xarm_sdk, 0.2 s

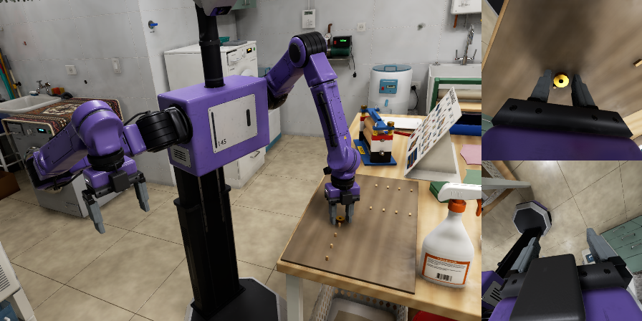R 258 -460 270, 0 0 -100, 0 -100 0, 94. L 443 134 24, 0 0 -100, 63 77 0, 41. Base. Camera 908 -674 661, -68 60 -42, 69 72 -9
right.set_servo_cartesian([258.2, -460.4, 269.6, 180.0, 0.0, 0.0])
right.set_gripper_position(850)
left.set_servo_cartesian([443.2, 133.9, 23.5, -179.8, 0.2, 140.8])
left.set_gripper_position(373)
base.move(0.0, 0.0, 0.0)

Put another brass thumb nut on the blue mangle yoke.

right.set_servo_cartesian([258.3, -460.1, 269.6, 180.0, 0.0, 0.0])
left.set_servo_cartesian([443.3, 133.8, 22.7, -179.8, 0.2, 140.8])
left.set_gripper_position(147)
